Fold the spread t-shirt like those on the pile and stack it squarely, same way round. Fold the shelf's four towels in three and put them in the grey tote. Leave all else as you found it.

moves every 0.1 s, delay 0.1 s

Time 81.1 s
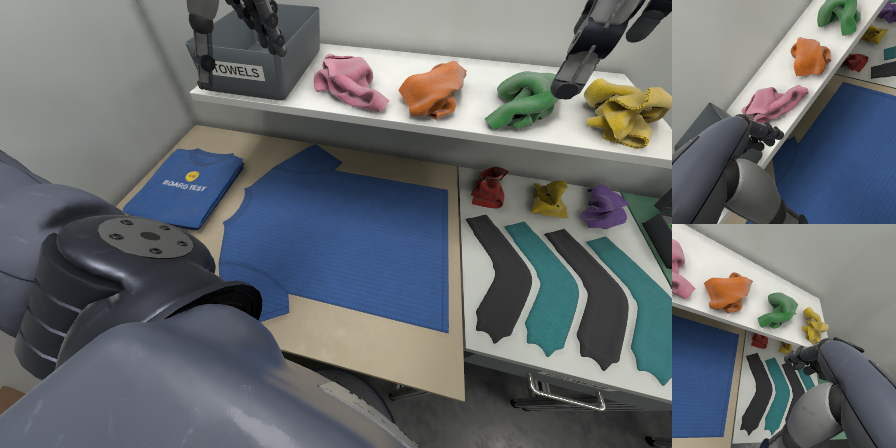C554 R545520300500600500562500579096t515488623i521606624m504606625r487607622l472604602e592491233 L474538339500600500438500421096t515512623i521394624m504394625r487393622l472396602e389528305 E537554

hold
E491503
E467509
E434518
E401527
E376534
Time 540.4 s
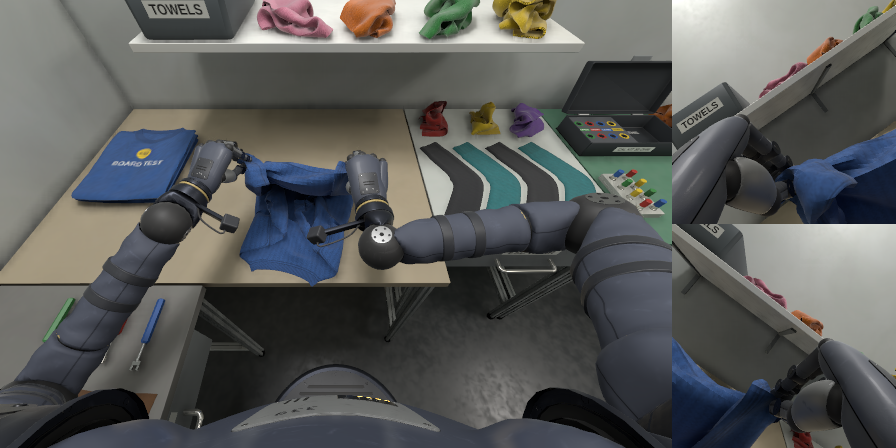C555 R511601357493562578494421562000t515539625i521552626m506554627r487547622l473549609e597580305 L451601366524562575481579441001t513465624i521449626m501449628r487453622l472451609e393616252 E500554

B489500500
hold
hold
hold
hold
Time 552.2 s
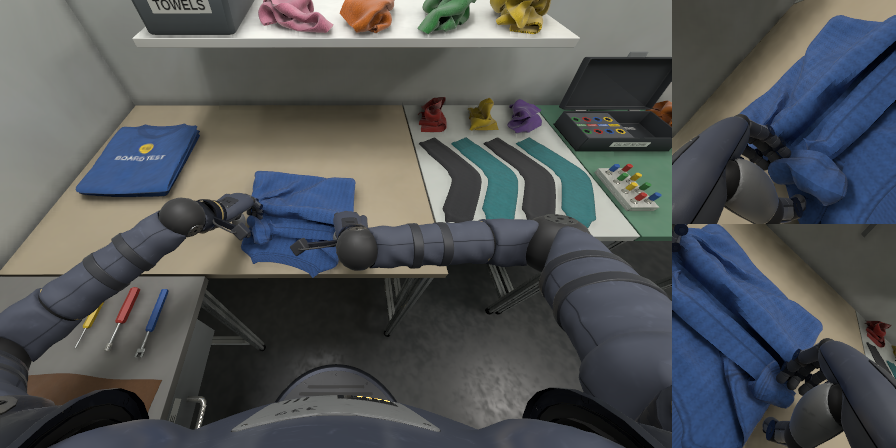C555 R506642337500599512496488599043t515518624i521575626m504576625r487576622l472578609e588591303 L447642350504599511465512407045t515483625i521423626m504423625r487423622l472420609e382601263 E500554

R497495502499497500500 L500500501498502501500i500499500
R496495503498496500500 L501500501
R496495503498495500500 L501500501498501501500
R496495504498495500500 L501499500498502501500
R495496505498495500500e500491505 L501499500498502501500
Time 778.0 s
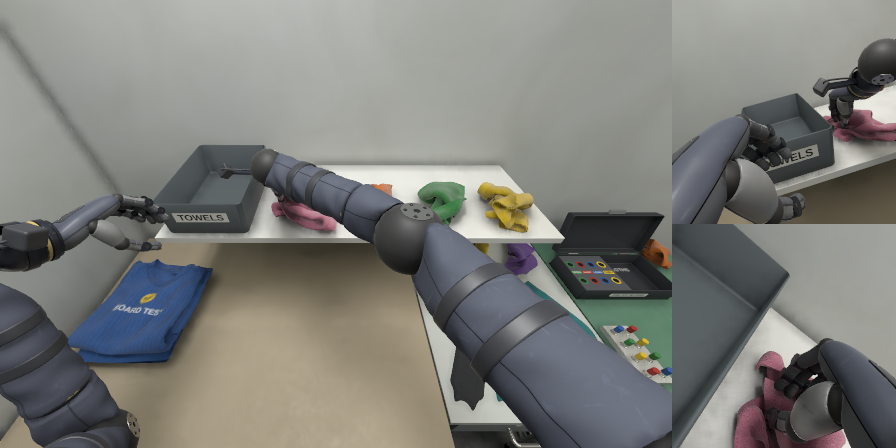C543 R466612399500598519501481598018t516530625i521563625m504562626r488562622l472563609e527565311 L419587338546581537505539408040t515481625i521426625m504425625r488425621l472423609e414628265 E500543

Rt499508499i500495500m500493499r500495500l500496500
Rt499502499i500495500m500493499r500495500l500496500
Rt499502499i500495500m500498499r500495500l500495500
Ri500493500r500494500l500495500
Ri500493499r500494500l500495500
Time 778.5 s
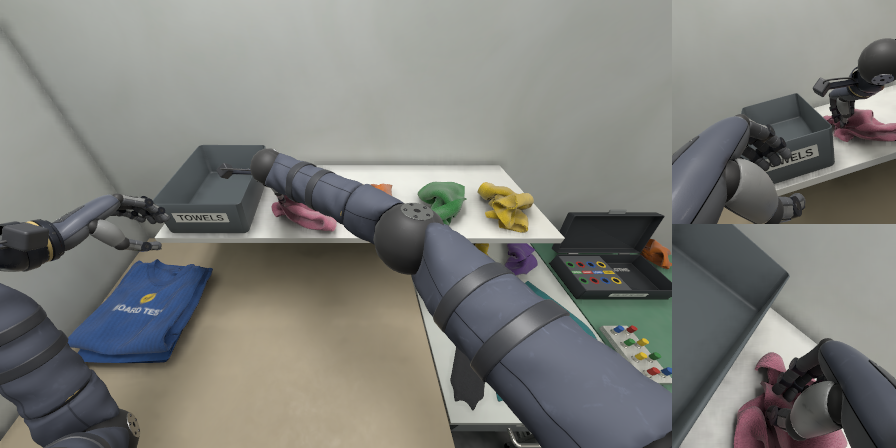C543 R466612399500598520501480598012t516532625i521558626m503558627r488556622l472557609e527565311 L419587338546581537505539408040t515481625i521426625m504425625r488425621l472423609e414628265 E500543

Ri500492499r500494499l500495500
Rt499504499r500496499l500497500
Rt500517495i499490496m501495498
Rt502530489i498483493m501492497
Rt504539482i498479490m501489495
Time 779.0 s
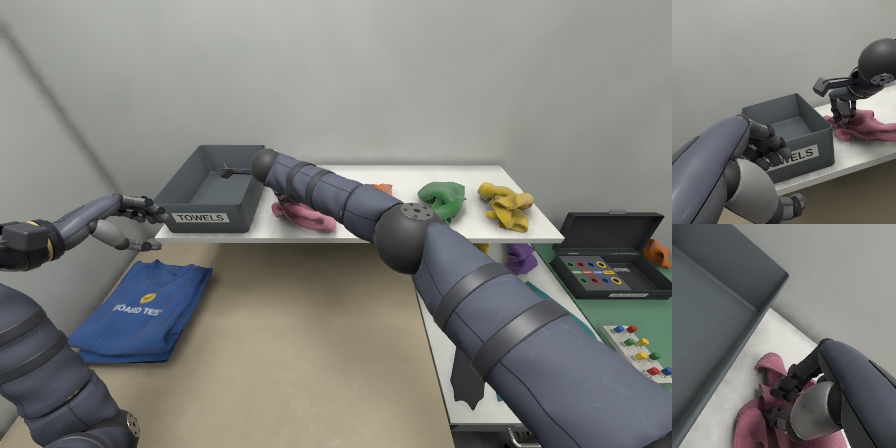C543 R466612399500598520501480598010t516531625i521553626m504558625r487551622l472550609e527565311 L419587338546581537505539408040t515481625i521426625m504425625r488425621l472423609e414628265 E500543

Rr501497499
Ri500478490l501499500
Rm500489495
Rt504535483i499477490m500488495r500496499
Rl500499500
Rt504535483i499477489
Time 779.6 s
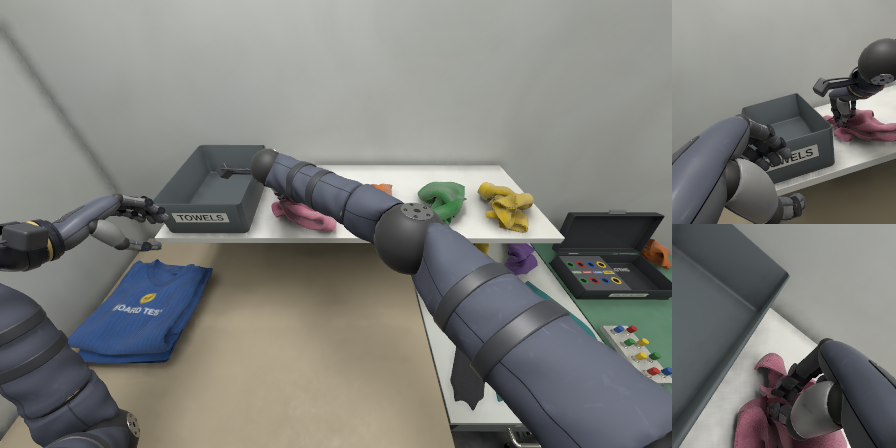C543 R466612399500598520501480598005t515536624i520553626m503557626r487551623l473549609e527565311 L419587338546581537505539408040t515481625i521426625m504425625r488425621l472423609e414628265 E500543

Rt505536482i499477489m501488494
R501501500
R501497500
R501492500
R502485499501499500500
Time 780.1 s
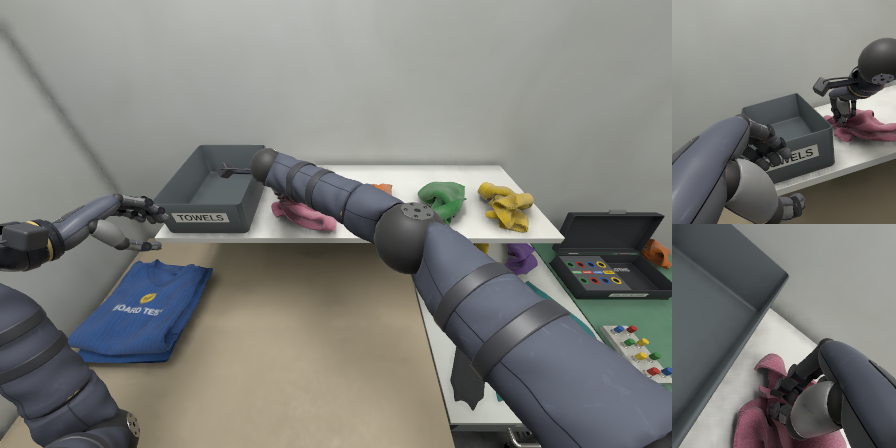C543 R466611399500598520501480598004t515535624i521552626m503557626r487550623l472549609e527565311 L419587338546581537505539408040t515481625i521426625m504425625r488425621l472423609e414628265 E500543

R503477498501498500500
R505472496502498500500t504536483e518483507
R506470494502498500500e519483507
R508470492502497500500e524485507
R510470491503497500500
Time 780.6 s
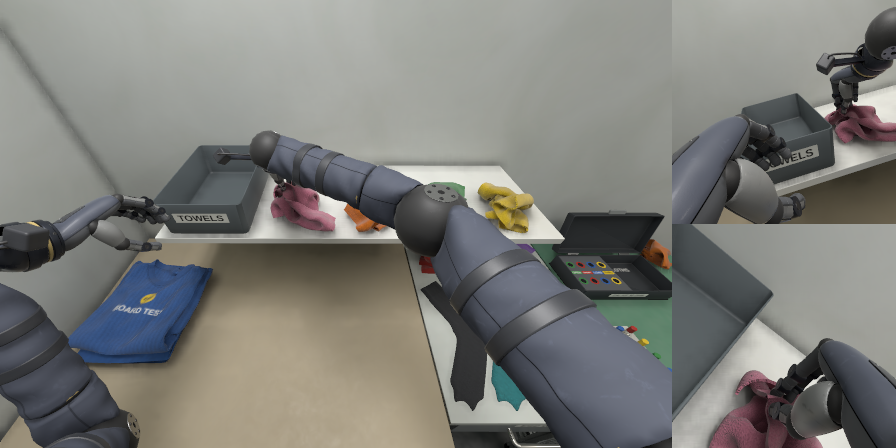C543 R468600397499597522498478597004t515536624i521553626m503557626r487549622l472549609e534559314 L419587338546581537504539408040t515481625i521426625m504425625r488425621l472423609e415628265 E500543

R512471489504497500500m502487494
R513472487504497501500
R514473486504497501500
R515474485503497500500m501487494
R515476485503497500500
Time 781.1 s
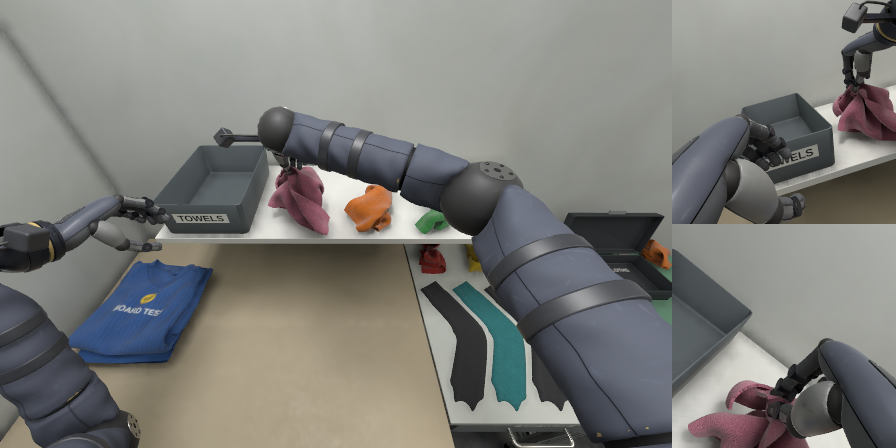C543 R474584391497596529493470595004t515536624i521552626m504557626r487548622l472549609e550553316 L419587338546581537505539408040t515481625i521426625m504425625r488425621l472423609e415628265 E500543

R515477485503497500500
R516478484503497500500e526489499
R518479484503497500500t504535482e529488497
R519480483503497501500i498476489e527490497
R520482482502497501500e528493496
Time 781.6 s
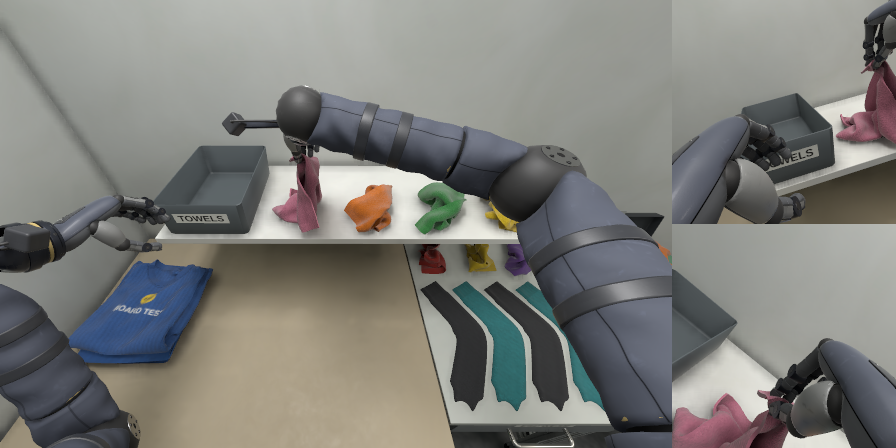C543 R482572383495593536488464593002t515537624i521552626m503556626r487547622l472549609e564547316 L419588338546581537505539408040t515481625i521426625m504425625r488425621l472423609e415628265 E500543

R519483483502497500500
R516486484502497500500
R512490488502498500500 L500500500
R508494493
R503497497500499500500
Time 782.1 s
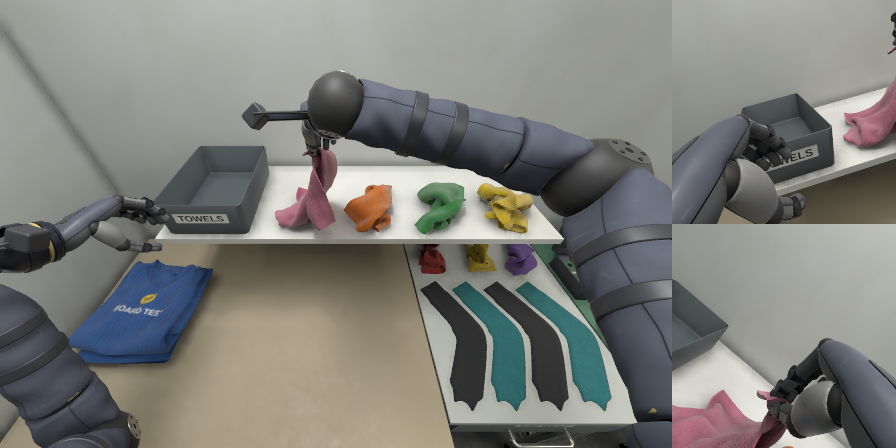C543 R491564375492592539484460590002t515537624i521552626m503556626r487547622l472549609e577545314 L419588338546581537505539408040t515481625i521426625m504425625r488425621l472423609e415628265 E500543

R501499499
hold
hold
hold
hold
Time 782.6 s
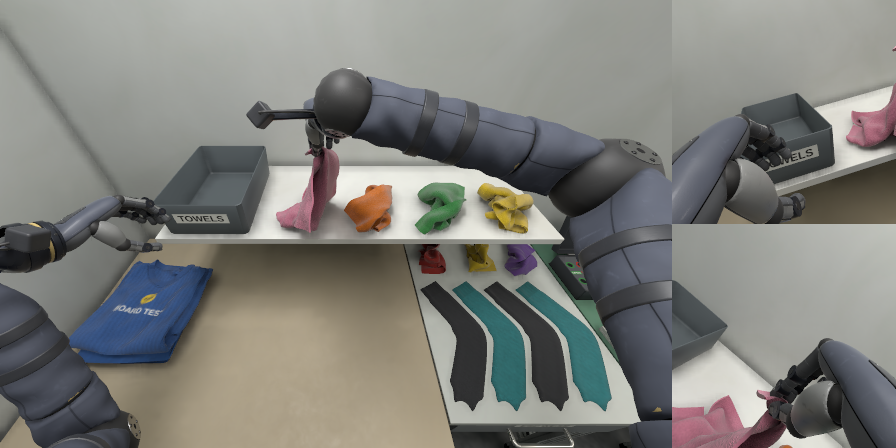C543 R492563374492592539483460590002t515537624i521552626m503556626r487547622l472549609e578545313 L419588338546581537505539408040t515481625i521426625m504425625r488425621l472423609e415628264 E500543

hold
hold
hold
hold
hold
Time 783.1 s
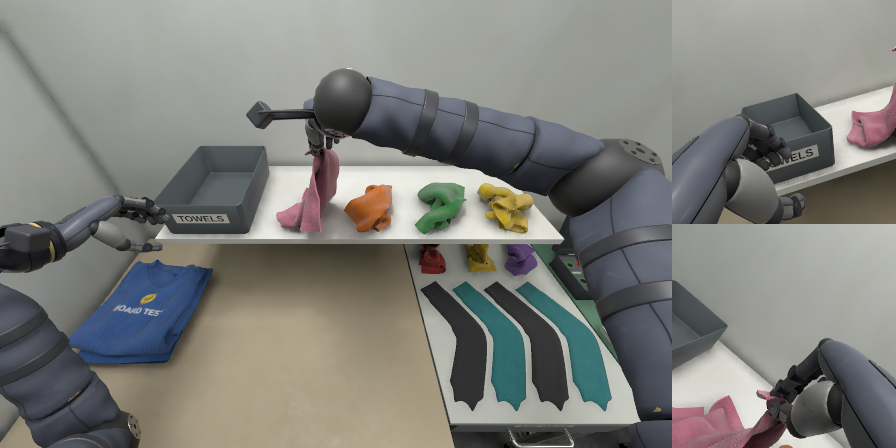C543 R492563374492592539483460590002t515537624i521552626m503556626r487547622l472549609e578545313 L419588338546581537505539408040t515481625i521426625m504425625r488425621l472423609e415628264 E500543

hold
hold
hold
hold
hold
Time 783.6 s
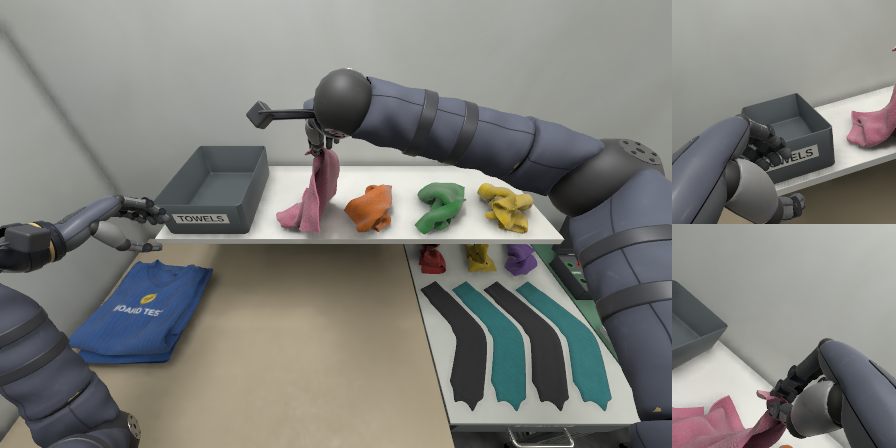C543 R492563374492592539483460590002t515537624i521552626m503556626r487547622l472549609e578545313 L419588338546581537505539408040t515481625i521426625m504425625r488425621l472423609e415628264 E500543

hold
hold
hold
hold
hold
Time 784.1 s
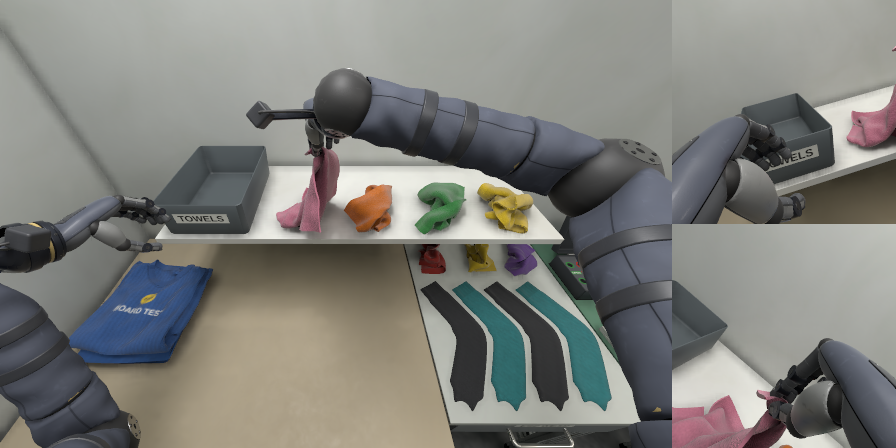C543 R492563374492592539483460590002t515537624i521552626m503556626r487547622l472549609e578545313 L419588338546581537505539408040t515481625i521426625m504425625r488425621l472423609e415628264 E500543

hold
hold
hold
hold
hold
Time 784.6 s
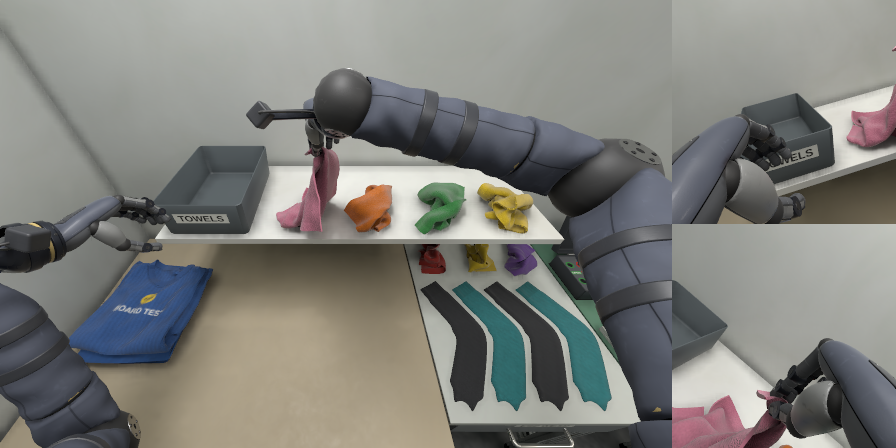C543 R492563374492592539483460590002t515537624i521552626m503556626r487547622l472549609e578545313 L419588338546581537505539408040t515481625i521426625m504425625r488425621l472423609e415628264 E500543

hold
hold
hold
hold
hold
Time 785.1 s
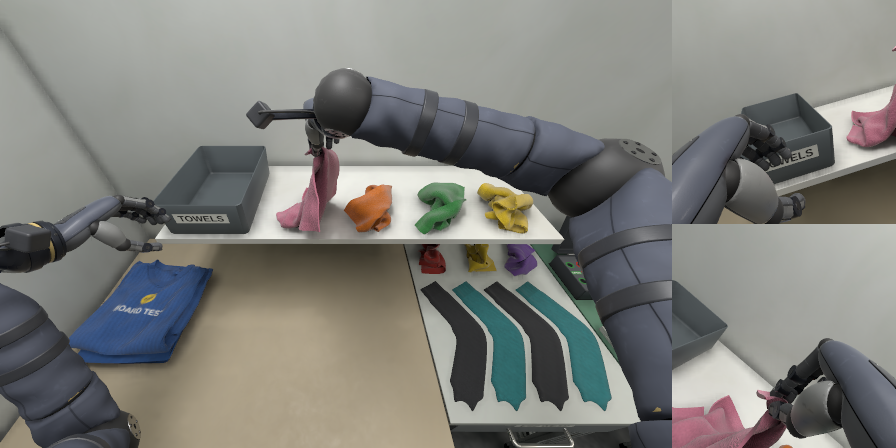C543 R492563374492592539483460590002t515537624i521552626m503556626r487547622l472549609e578545313 L419588338546581537505539408040t515481625i521426625m504425625r488425621l472423609e415628264 E500543

hold
hold
hold
hold
hold
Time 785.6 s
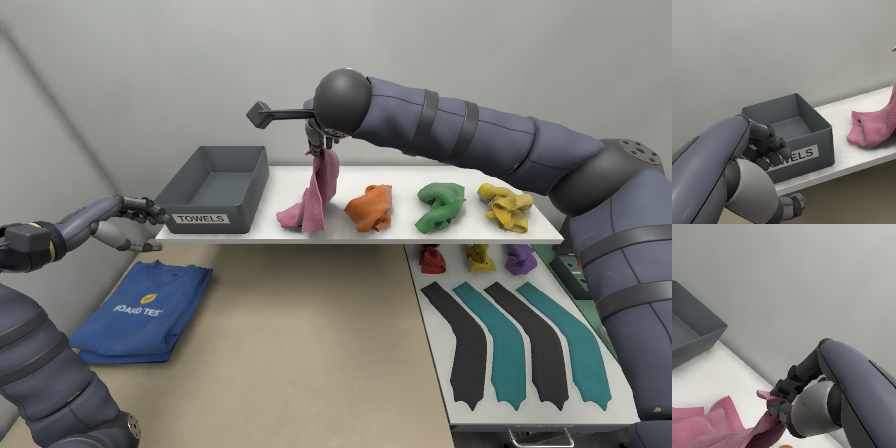C543 R492563374492592539483460590002t515537624i521552626m503556626r487547622l472549609e578545313 L419588338546581537505539408040t515481625i521426625m504425625r488425621l472423609e415628264 E500543

hold
hold
hold
hold
hold
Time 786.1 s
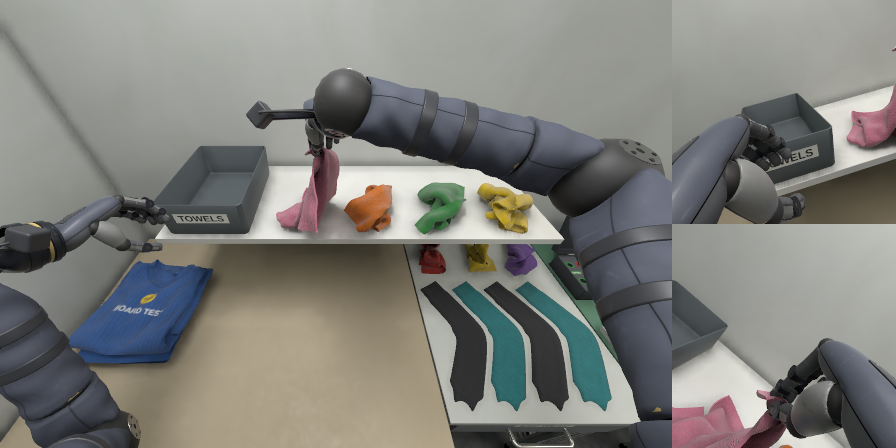C543 R492563374492592539483460590002t515537624i521552626m503556626r487547622l472549609e578545313 L419588338546581537505539408040t515481625i521426625m504425625r488425621l472423609e415628264 E500543

B493500500
B480500500
B465500500
B453500501
B445500501
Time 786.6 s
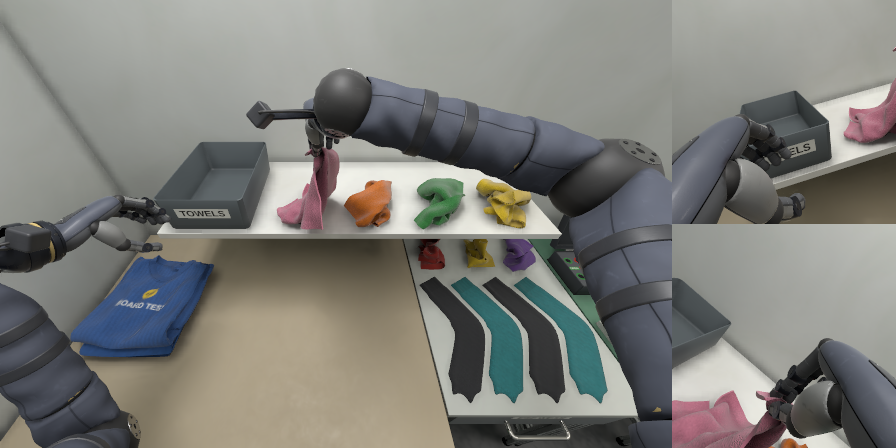C544 R492564373492592539483461590002t515537624i521552626m503556626r487547622l472549609e578545310 L419588337546581536504538408040t515481625i521426625m504425625r488425621l472423609e415628261 E500543

B442500501
B444500501
B451500501
B463500501
B477500500
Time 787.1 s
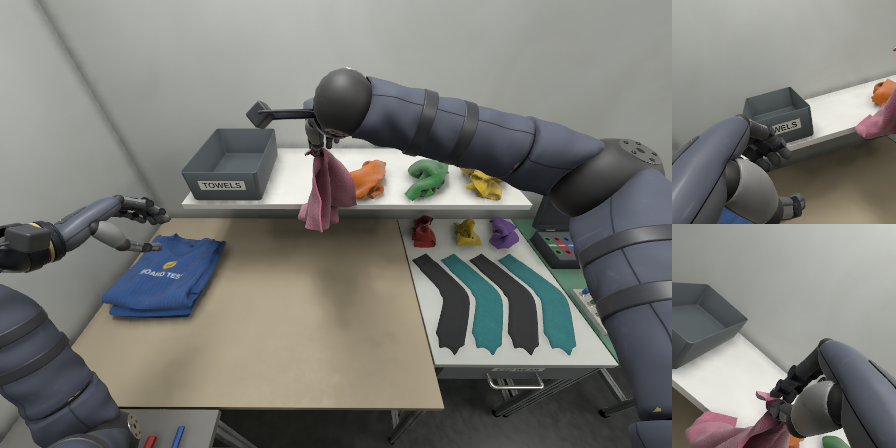C543 R492562374492591540483459590002t515537624i521552626m503556626r487547622l472549609e578545316 L419587338546581537505540408040t515481625i521426625m504425625r488425621l472423609e415628267 E500543

B491500500
hold
hold
hold
hold
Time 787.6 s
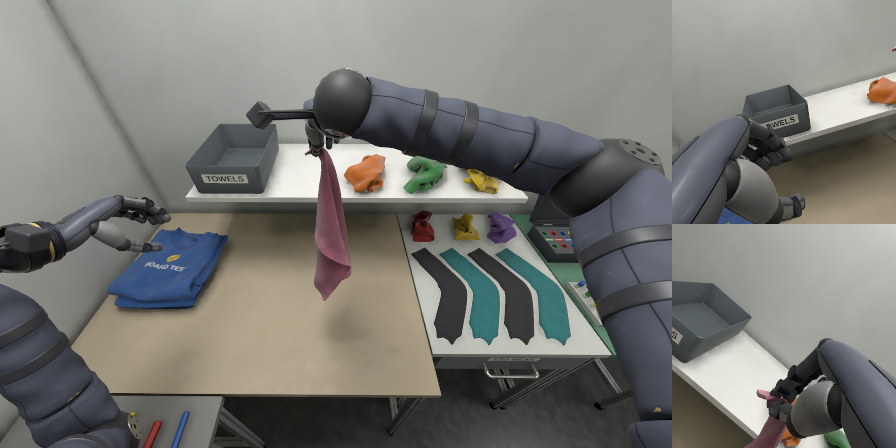C543 R492563374492592539483460590002t515537624i521552626m503556626r487547622l472549609e578545313 L419588338546581537505539408040t515481625i521426625m504425625r488425621l472423609e415628264 E500543

hold
hold
hold
hold
hold
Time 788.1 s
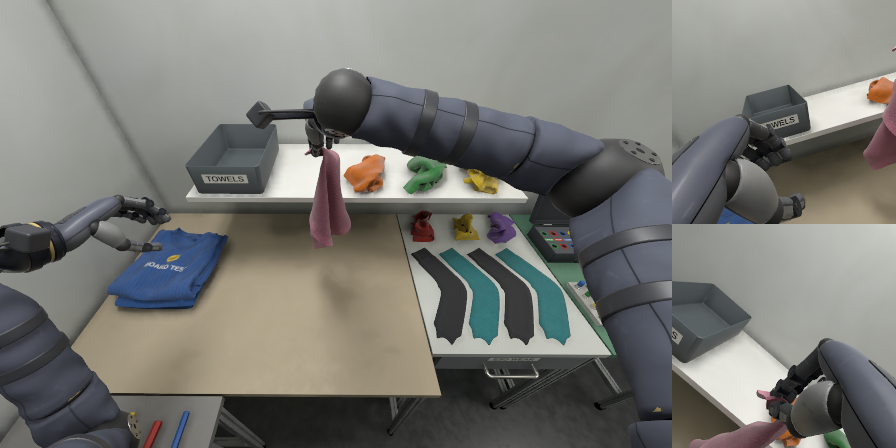C543 R492563374492591540483460590002t515537624i521552626m503556626r487547622l472549609e578545314 L419588338546581537505539408040t515481625i521426625m504425625r488425621l472423609e415628265 E500543

hold
hold
hold
hold
hold
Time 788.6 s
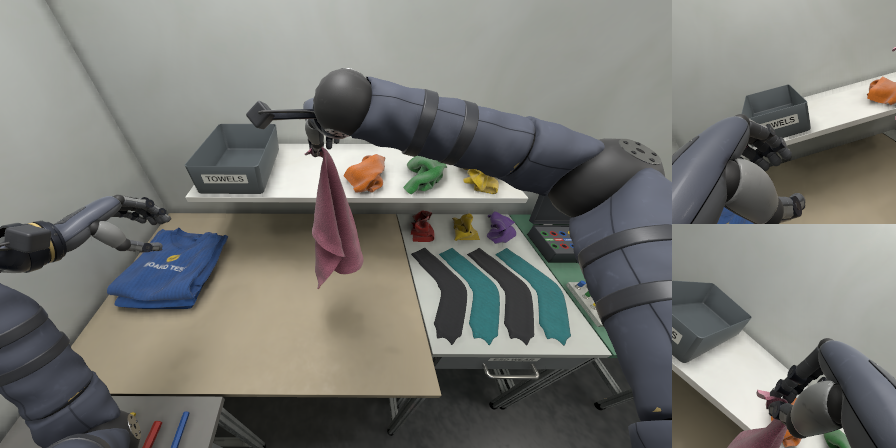C543 R492563374492592539483460590002t515537624i521552626m503556626r487547622l472549609e578545314 L419588338546581537505539408040t515481625i521426625m504425625r488425621l472423609e415628265 E500543

hold
hold
hold
hold
hold
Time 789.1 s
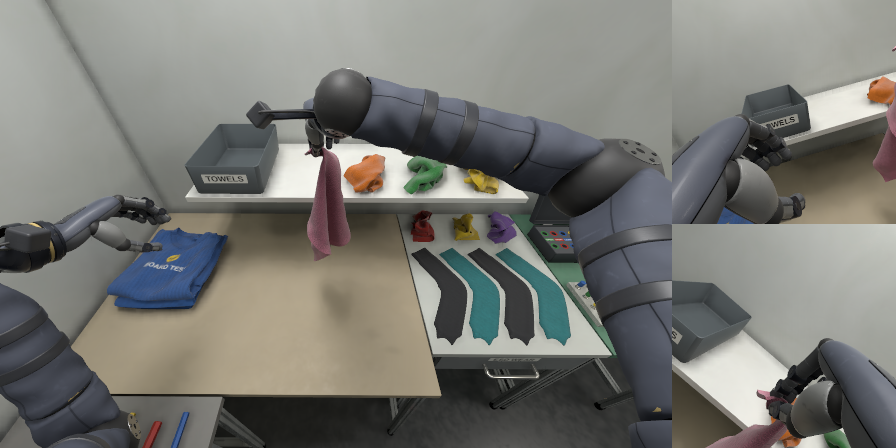C543 R492563374492592539483460590002t515537624i521552626m503556626r487547622l472549609e578545313 L419588338546581537505539408040t515481625i521426625m504425625r488425621l472423609e415628264 E500543

hold
hold
hold
hold
hold
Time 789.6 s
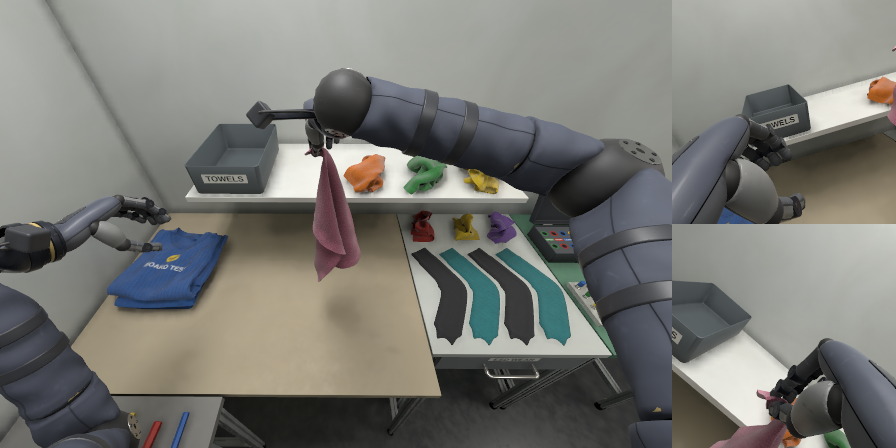C543 R492563374492592539483460590002t515537624i521552626m503556626r487547622l472549609e578545313 L419588338546581537505539408040t515481625i521426625m504425625r488425621l472423609e415628264 E500543

hold
hold
hold
hold
hold
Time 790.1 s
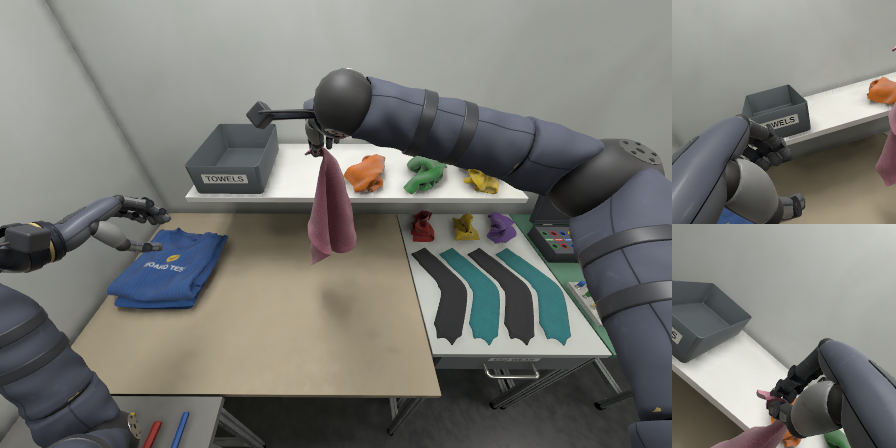C543 R492563374492592539483460590002t515537624i521552626m503556626r487547622l472549609e578545313 L419588338546581537505539408040t515481625i521426625m504425625r488425621l472423609e415628264 E500543

hold
hold
hold
hold
hold
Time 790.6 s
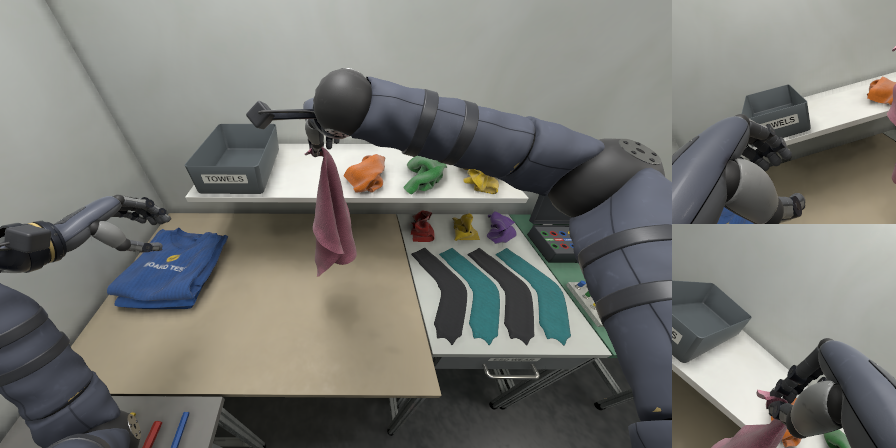C543 R492563374492592539483460590002t515537624i521552626m503556626r487547622l472549609e578545313 L419588338546581537505539408040t515481625i521426625m504425625r488425621l472423609e415628265 E500543

hold
hold
hold
hold
hold
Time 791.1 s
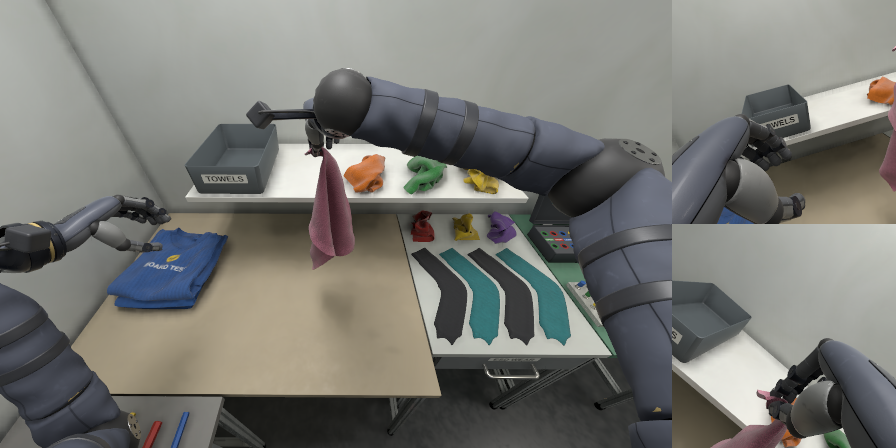C543 R492563374492592539483460590002t515537624i521552626m503556626r487547622l472549609e578545313 L419588338546581537505539408040t515481625i521426625m504425625r488425621l472423609e415628264 E500543

hold
hold
hold
hold
hold
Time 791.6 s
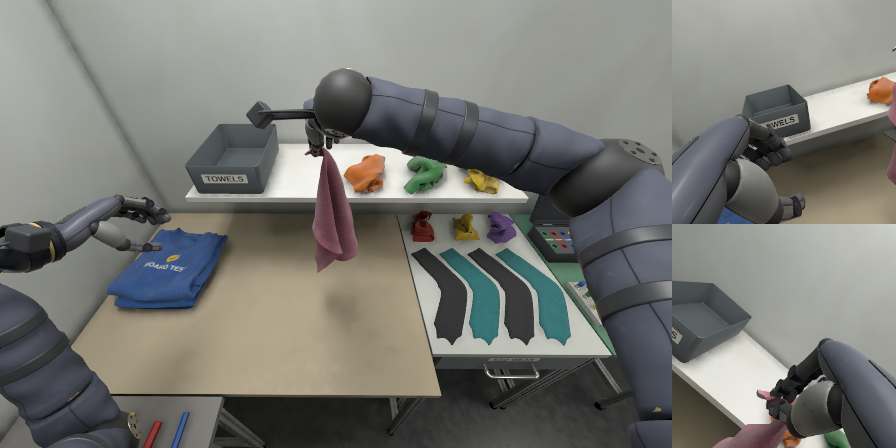C543 R492563374492592539483460590002t515537624i521552626m503556626r487547622l472549609e578545313 L419588338546581537505539408040t515481625i521426625m504425625r488425621l472423609e415628264 E500543

hold
hold
hold
hold
hold
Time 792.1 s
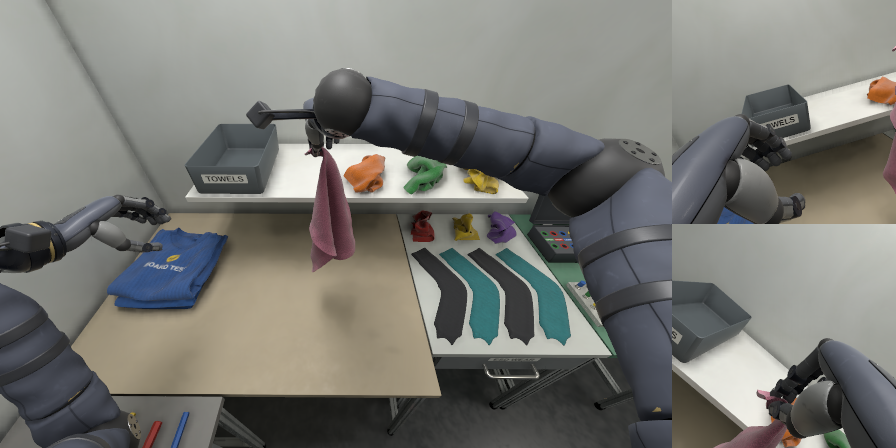C543 R492563374492592539483460590002t515537624i521552626m503556626r487547622l472549609e578545313 L419588338546581537505539408040t515481625i521426625m504425625r488425621l472423609e415628264 E500543

hold
hold
hold
hold
hold
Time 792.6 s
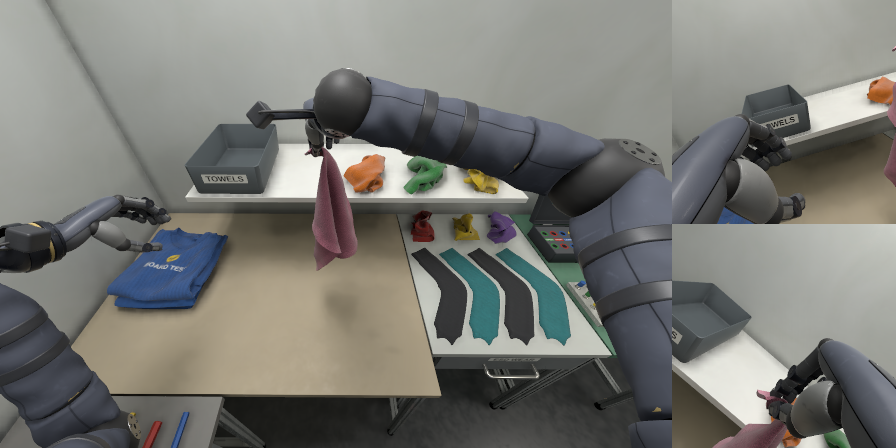C543 R492563374492592539483460590002t515537624i521552626m503556626r487547622l472549609e578545313 L419588338546581537505539408040t515481625i521426625m504425625r488425621l472423609e415628264 E500543

hold
hold
hold
hold
hold
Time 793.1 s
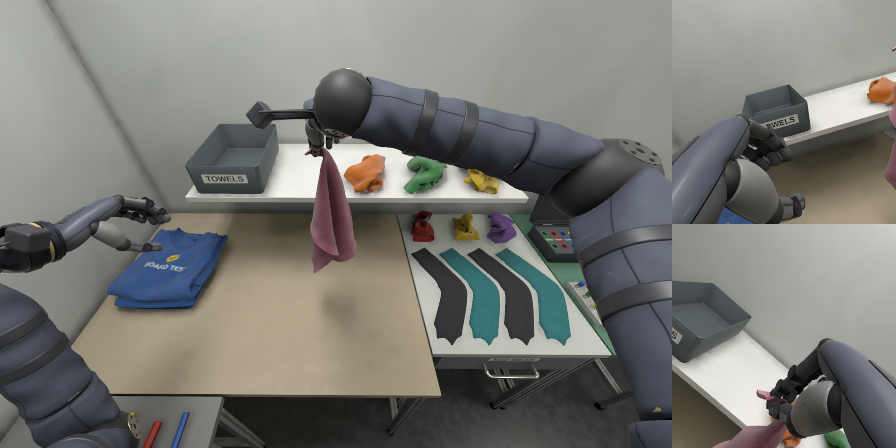C543 R492563374492592539483460590002t515537624i521552626m503556626r487547622l472549609e578545313 L419588338546581537505539408040t515481625i521426625m504425625r488425621l472423609e415628264 E500543

hold
hold
hold
hold
hold
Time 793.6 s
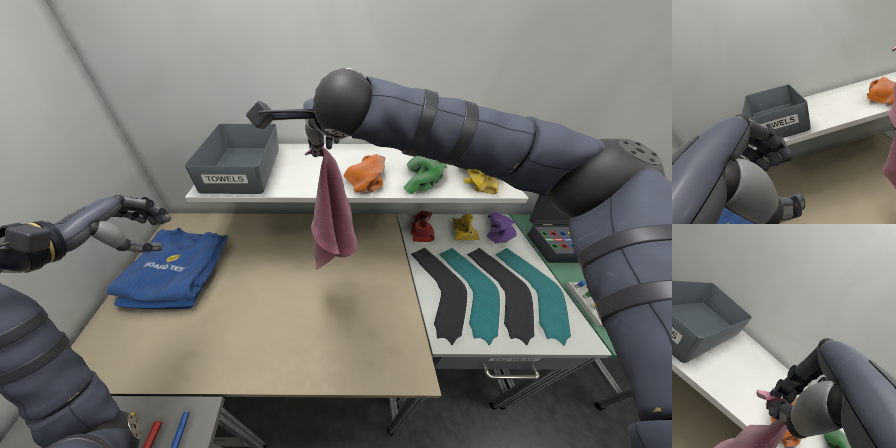C543 R492563374492592539483460590002t515537624i521552626m503556626r487547622l472549609e578545313 L419588338546581537505539408040t515481625i521426625m504425625r488425621l472423609e415628264 E500543

hold
hold
hold
hold
hold
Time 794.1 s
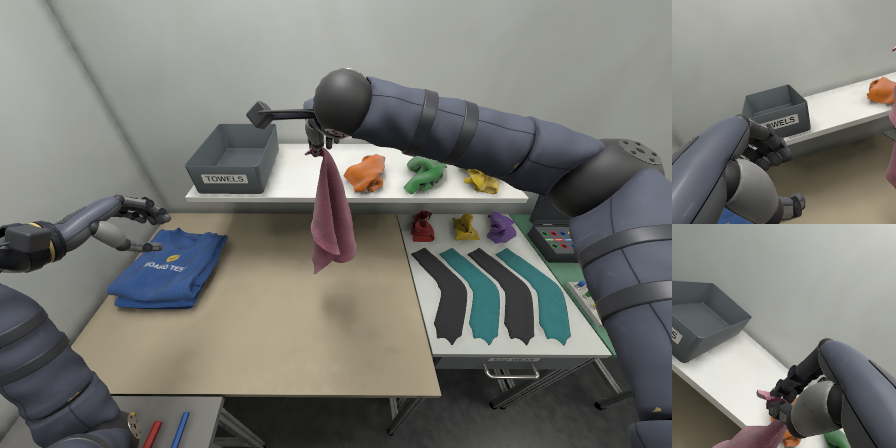C543 R492563374492592539483460590002t515537624i521552626m503556626r487547622l472549609e578545313 L419588338546581537505539408040t515481625i521426625m504425625r488425621l472423609e415628264 E500543

hold
hold
hold
hold
hold
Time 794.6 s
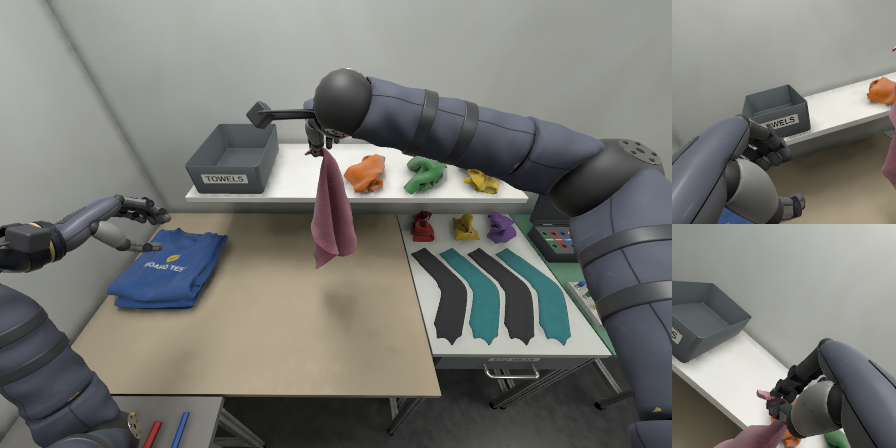C543 R492563374492592539483460590002t515537624i521552626m503556626r487547622l472549609e578545313 L419588338546581537505539408040t515481625i521426625m504425625r488425621l472423609e415628264 E500543

hold
hold
hold
hold
hold
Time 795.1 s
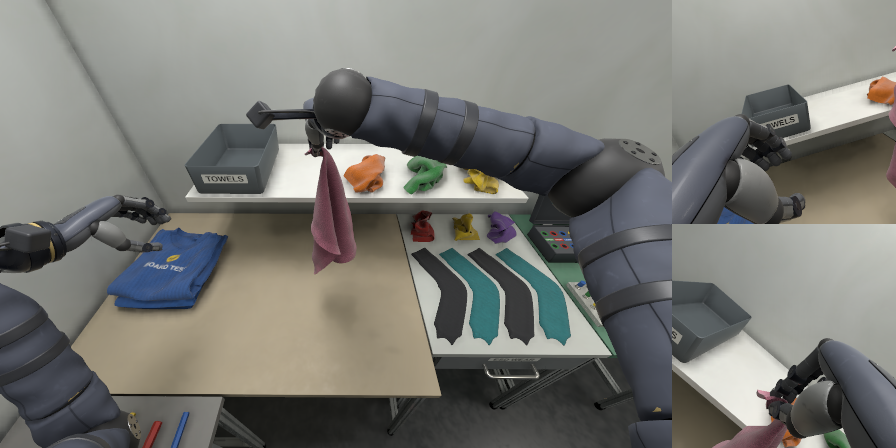C543 R492563374492592539483460590002t515537624i521552626m503556626r487547622l472549609e578545313 L419588338546581537505539408040t515481625i521426625m504425625r488425621l472423609e415628264 E500543

hold
hold
R500501500 L500501500
R500505500e500505500 L500505500e500505500
R500510500e500511500 L500510500e500511500
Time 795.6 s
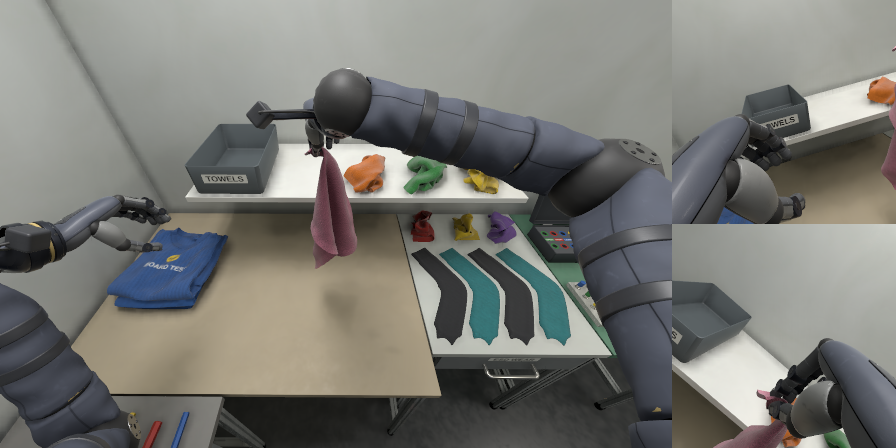C543 R492563374492592539483460590002t515537624i521552626m503556626r487547622l472549609e578545313 L419588338546581537505539408040t515481625i521426625m504425625r488425621l472423609e415628264 E500543

R500516500e500516500 L500516500e500516501
R500520500e500520500 L500520500e500520499
R500525500e501523500 L500525500e502523497
R501524500e501523500 L500524500e502523497
R501521499e500521500 L500522499e501521499
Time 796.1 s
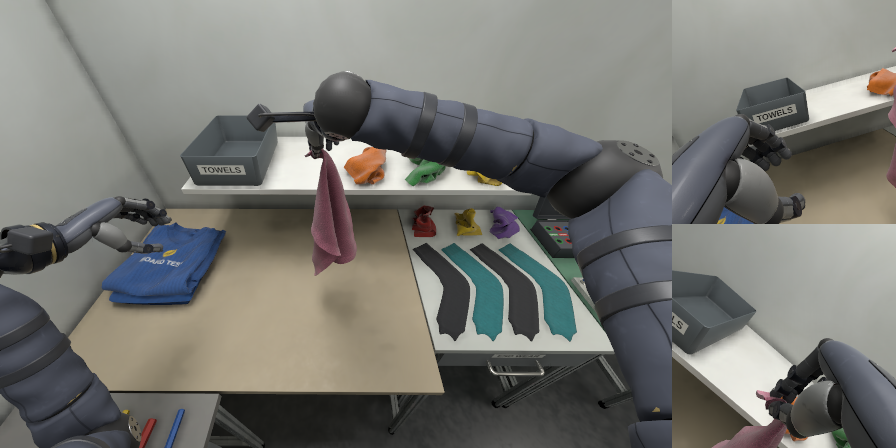C543 R492564374492592539483460590002t515537624i521552626m503556626r487547622l472549609e578545313 L419589338546581537505539408040t515481625i521426625m504425625r488425621l472423609e415629264 E500543

R500519499e500520500 L501520499e500520500
R500520500e500520500 L501520500e500520500
R500521500e500521500 L500521500e500520500
R500520500e500520500 L500520500e499520501
R500520500e500520500 L500519500e499520501
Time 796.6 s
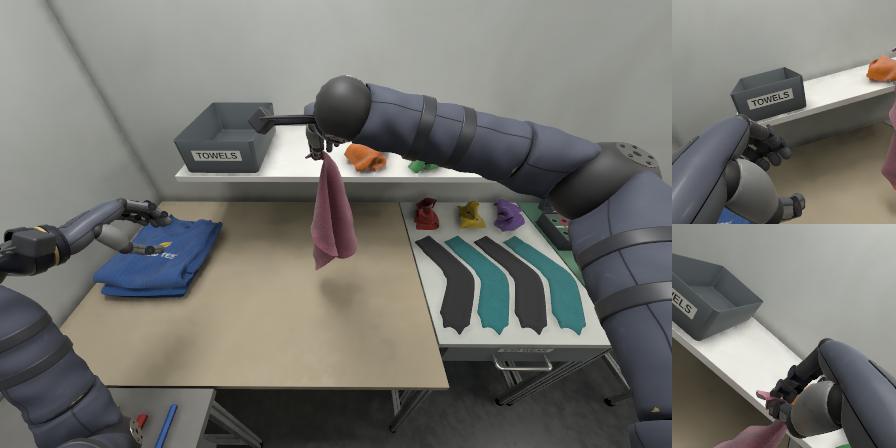C543 R492565374492592539483460590002t515537624i521552626m503556626r487547622l472549609e579546314 L419590338546581537505539408040t515481625i521426625m504425625r488425621l472423609e416629263 E500543

R500520499e500521500 L500520500e500520500
R500519499e500520500 L500519499e500520500
R500519500e500519500 L500519499e500520500
R500519500e500519500 L500519500e499520500
R500520500e500521500 L500521500e500521500
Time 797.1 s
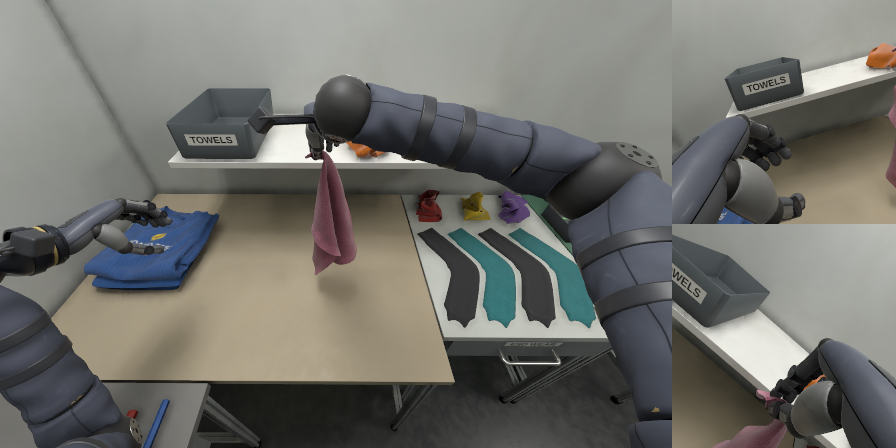C543 R492565374492592539483460590002t515537624i521552626m503556626r487547622l472549609e578546314 L419589338546581537505539408040t515481625i521426625m504425625r488425621l472423609e416629263 E500543

R500520500e500521500 L500520500e500521501
R500521500e500521500 L500521500e500521500
R500521499e500521500 L500521500e500521500
R500518499e500519500 L500518500e499520502
R500513500e499516500 L500513500e496517505
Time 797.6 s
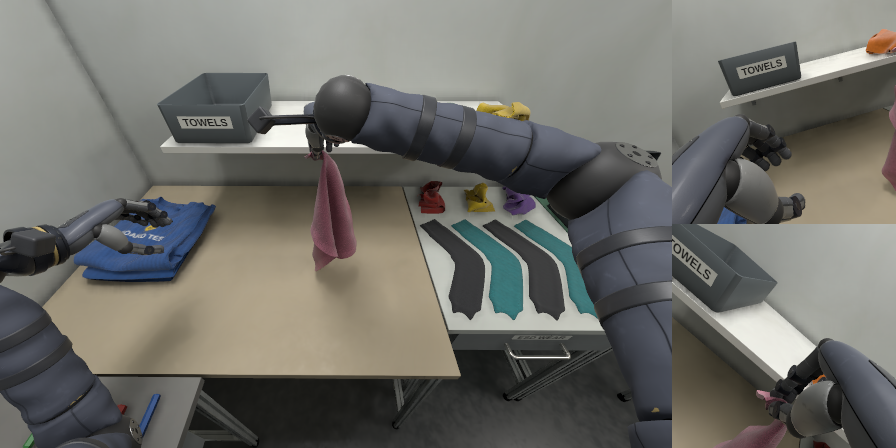C543 R492565374492592539483460590002t515537624i521552626m503556626r487547622l472549609e578546313 L419590338546581537505539408040t515481625i521426625m504425625r488425621l472423609e416629263 E500543

R500507500 L500507499e497510503
hold
hold
R501500499
L501501500
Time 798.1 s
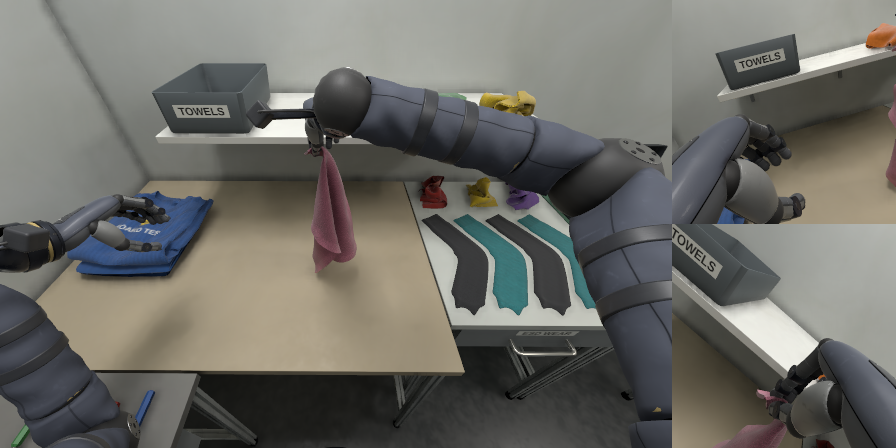C543 R492563374492592539483460590002t515537624i521552626m503556626r487547622l472549609e578545313 L419587337546581537504539408040t515481625i521426625m504425625r488425621l472423609e415628265 E500543

hold
hold
hold
hold
hold
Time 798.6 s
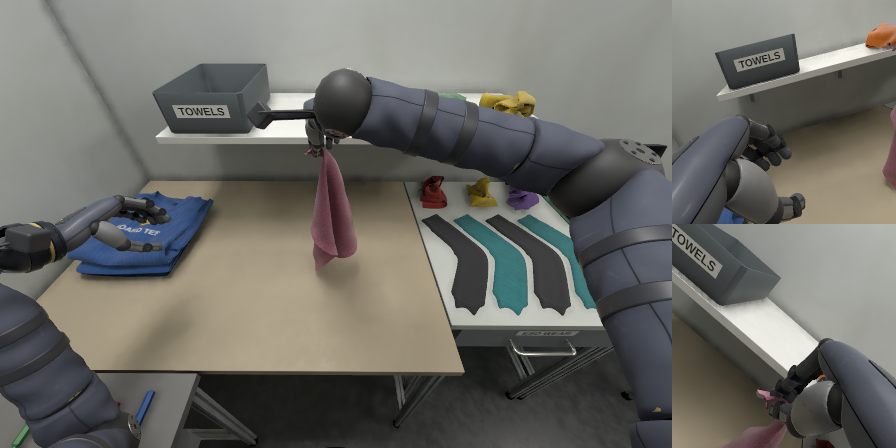C543 R492563374492592539483460590002t515537624i521552626m503556626r487547622l472549609e578545313 L419588338546581537505539408040t515481625i521426625m504425625r488425621l472423609e415628264 E500543

L500500500
hold
hold
hold
hold
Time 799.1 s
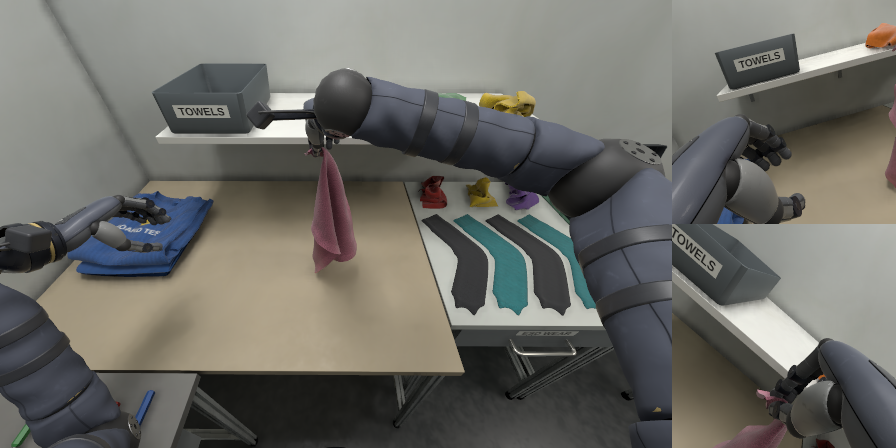C543 R492563374492592539483460590002t515537624i521552626m503556626r487547622l472549609e578545313 L419588338546581537505539408040t515481625i521426625m504425625r488425621l472423609e415628264 E500543

hold
hold
hold
hold
hold
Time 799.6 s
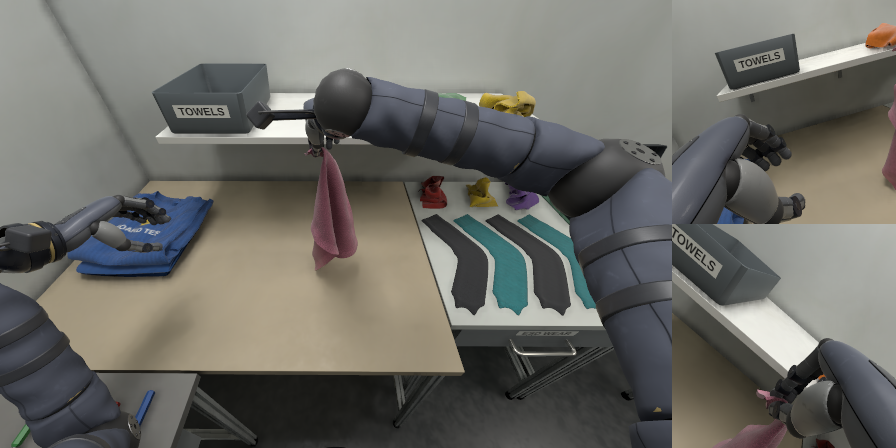C543 R492563374492592539483460590002t515537624i521552626m503556626r487547622l472549609e578545313 L419588338546581537505539408040t515481625i521426625m504425625r488425621l472423609e415628264 E500543

hold
hold
hold
hold
hold
